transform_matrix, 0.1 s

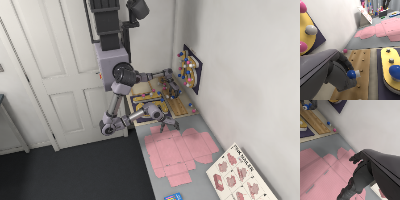R 295 -303 964, 1 -11 -99, 100 8 0, 96, tips 15 -12 123, 26 105 124, 5 106 125, -16 106 122, -40 102 103. L 527 142 868, -17 -21 -96, -55 83 -8, 23, tips 15 -26 124, 22 -64 125, 5 -64 125, -11 -40 59, -27 -38 54. Base. Camera -141 -1256 2082, 23 74 -63, 95 -32 -2
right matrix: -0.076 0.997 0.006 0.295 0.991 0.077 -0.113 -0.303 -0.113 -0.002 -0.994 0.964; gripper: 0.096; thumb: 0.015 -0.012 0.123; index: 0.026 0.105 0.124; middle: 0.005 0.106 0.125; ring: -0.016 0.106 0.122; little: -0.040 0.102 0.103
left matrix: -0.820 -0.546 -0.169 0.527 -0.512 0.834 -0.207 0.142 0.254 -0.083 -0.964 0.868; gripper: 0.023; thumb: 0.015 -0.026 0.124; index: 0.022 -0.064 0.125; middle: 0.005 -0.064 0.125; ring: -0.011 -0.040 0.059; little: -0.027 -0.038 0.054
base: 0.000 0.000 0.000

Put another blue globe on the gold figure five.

right matrix: -0.076 0.997 0.006 0.295 0.991 0.077 -0.114 -0.303 -0.114 -0.003 -0.994 0.965
left matrix: -0.716 -0.659 -0.231 0.522 -0.585 0.747 -0.316 0.143 0.381 -0.092 -0.920 0.885; gripper: 0.008; thumb: 0.016 -0.039 0.120; index: 0.022 -0.058 0.124; middle: 0.005 -0.057 0.123; ring: -0.011 -0.040 0.058; little: -0.027 -0.038 0.053
